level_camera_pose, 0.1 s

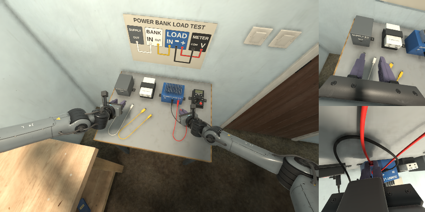R 141 773 368, -25 63 74, -95 -3 -30, 10. L -220 659 371, 14 65 75, 98 0 -19, 36. Base. Head 0 62. Camera 808, 0 88 47, 100 0 0
R535693342475563574405497470010 L445665343514565575598500481036 B500500500 E500500

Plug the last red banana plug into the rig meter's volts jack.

R535687337482562576402488487000
